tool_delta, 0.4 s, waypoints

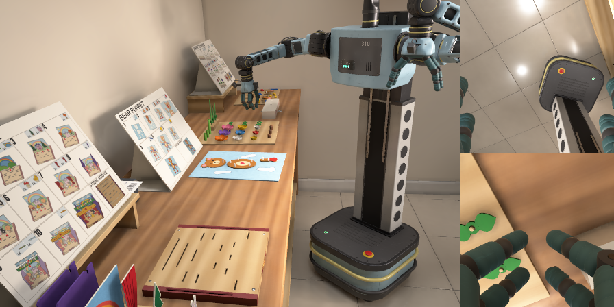R 74 482 1857, 12 99 6, 52 -12 85, 14, tips 19 -15 131, 19 15 132, -19 15 131, -19 -15 131. L 530 257 1122, 0 100 0, -78 0 62, 112, tips 19 66 131, 19 -66 131, -19 -66 131, -19 66 131. Base. Camera 1343, -3 37 93, 100 7 0

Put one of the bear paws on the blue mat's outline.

R562659517491504464500i500500500r500500500 L500500500500500500500 B500500500
